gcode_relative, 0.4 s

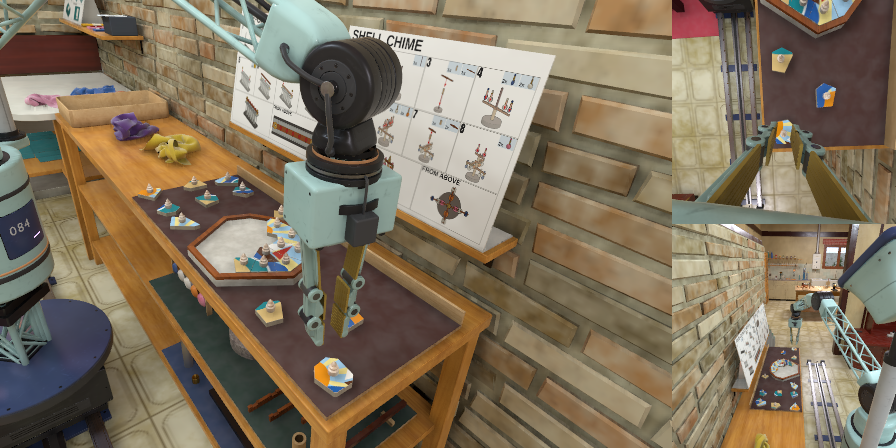R 954 -407 105, -2 2 -100, 83 56 -1, 28. Base. Camera 975 -872 522, -4 88 -48, 99 8 7

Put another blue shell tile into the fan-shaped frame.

G91 G1 X10.3 Y-12.6 Z-19.6 A0.0 B-0.1 C-1.4 S27.6
